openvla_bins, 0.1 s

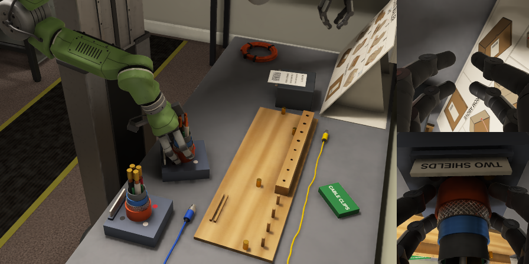R -41 44 1208, 40 70 59, -12 -60 79, 53, tips 19 -35 147, 18 34 147, -18 35 147, -18 -35 146. L 443 -360 1536, 0 79 61, 100 -1 2, 15, tips 18 16 147, 18 -15 147, -18 -15 147, -18 15 147. Base. Camera 1626, 0 -79 -61

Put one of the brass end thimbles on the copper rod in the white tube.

128 128 128 128 128 128 122 128 128 128 128 128 128 128 128 128 128 128 128 128 128 128 128 128 128 31 128 128 128 128 128 128 128 128 128 128 128 128 128 128 128
